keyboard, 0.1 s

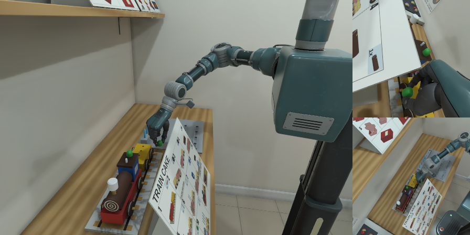R -57 470 752, 1 100 0, -69 0 -72, 8, tips 15 30 124, 15 63 126, 6 44 68, -10 41 61, -22 40 55. Base. Camera 615, 1 43 90, 100 -3 0

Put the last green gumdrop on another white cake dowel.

> a12 r5 s19 e1 x8
